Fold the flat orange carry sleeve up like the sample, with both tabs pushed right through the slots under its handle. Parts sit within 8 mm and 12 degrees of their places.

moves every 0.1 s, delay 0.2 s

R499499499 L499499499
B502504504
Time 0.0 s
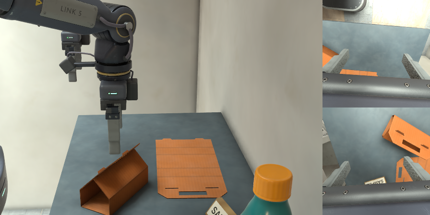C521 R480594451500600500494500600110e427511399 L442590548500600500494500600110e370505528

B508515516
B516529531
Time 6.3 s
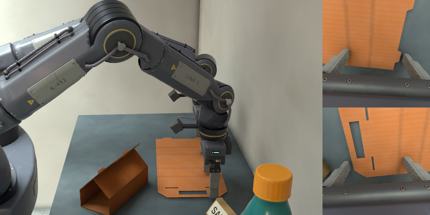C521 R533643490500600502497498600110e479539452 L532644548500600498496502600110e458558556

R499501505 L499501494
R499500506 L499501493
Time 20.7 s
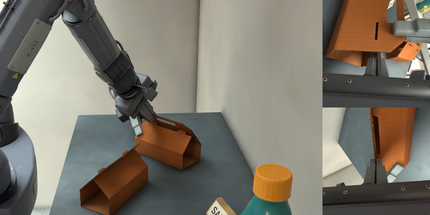C521 R496617536541577550452564440001e454515456 L488631534530544415456428447001e426541592

R498504493501501498500e505503496 L500500501499499500500
R496506491504501496500e514507489 L499500500502499498500
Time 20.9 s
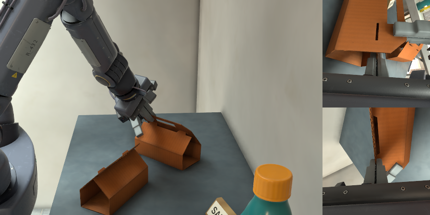C521 R495618536541576551452565441001e453515457 L488631534530544415457427447001e426541592

R495506490506501494500 L497499498504499496500
R495505492506501494500 L497499498504499496500
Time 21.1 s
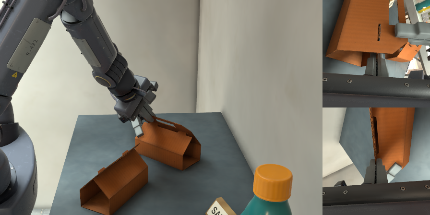C521 R495618535542575551453566442001e454515456 L488631534529543415457426448001e426542592

R497503494504501497500
R499502497501501499500
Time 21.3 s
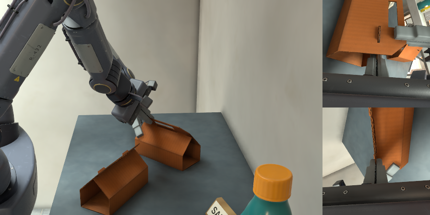C521 R494619534545571555456571445001e458517452 L488631534530545416456429446001e426541592

hold
hold
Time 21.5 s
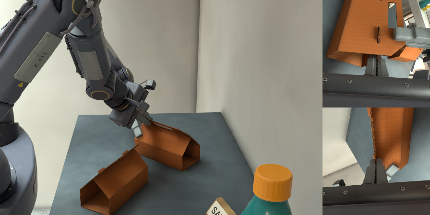C521 R493619533546567558458574448001e462520449 L487631534531546417455431444001e425540592

R500501498498501501521 L499498500499500500521
R501501499497501502500 L499499500
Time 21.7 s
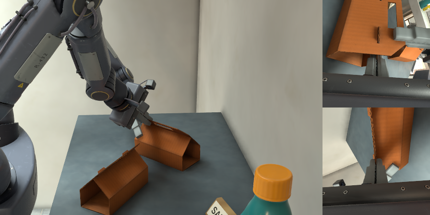C521 R493619533546567558458574448001e462520449 L487631534531546417455431444001e425540592

R501500499
R500499498 L499498502
